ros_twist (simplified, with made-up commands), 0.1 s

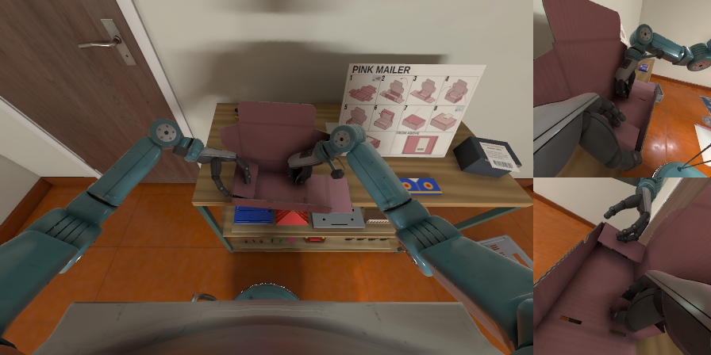R 495 -101 777, -15 0 -99, 39 92 -6, 0, tips 16 38 124, 20 51 124, 2 47 123. L 438 88 843, -59 -37 -72, -63 76 14, 58, tips 15 -10 124, 21 -84 125, 4 -82 125. Base. Head 0 56. Camera 158 0 1300, 56 0 -83, 0 -100 0

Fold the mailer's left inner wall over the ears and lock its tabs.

right_twist: {linear: {x: 0.000, y: 0.000, z: 0.000}, angular: {x: 0.00, y: 0.00, z: 0.00}}
right_gripper: {position: 0.000}
right_thumb: {thumb_x: 0.000, thumb_y: 0.000, thumb_z: 0.000}
right_index: {index_x: 0.000, index_y: 0.000, index_z: 0.000}
right_middle: {middle_x: 0.000, middle_y: 0.000, middle_z: 0.000}
left_twist: {linear: {x: 0.015, y: 0.007, z: -0.007}, angular: {x: 0.04, y: -0.44, z: -0.53}}
left_gripper: {position: 0.058}
left_thumb: {thumb_x: 0.000, thumb_y: 0.000, thumb_z: 0.000}
left_index: {index_x: 0.000, index_y: 0.000, index_z: 0.000}
left_middle: {middle_x: 0.000, middle_y: 0.000, middle_z: 0.000}
cmd_vel: {linear: {x: 0.000, y: 0.000}, angular: {z: 0.00}}
head: {pan: 0.00, tilt: 0.00}
